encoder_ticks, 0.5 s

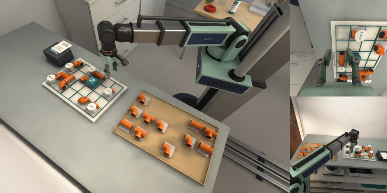R joints -31 96 101 101 0 -96 -132, 615 341 118, 0 0 -100, 28 96 0, 46. Torso joints 610. Base. Camera 361 837 711, 6 -56 -83, -96 -25 10
1693,3136,101,101,2046,961,543,46,610,0,0,2048

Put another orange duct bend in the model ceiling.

1588,3131,59,59,2050,967,626,46,610,0,0,2048
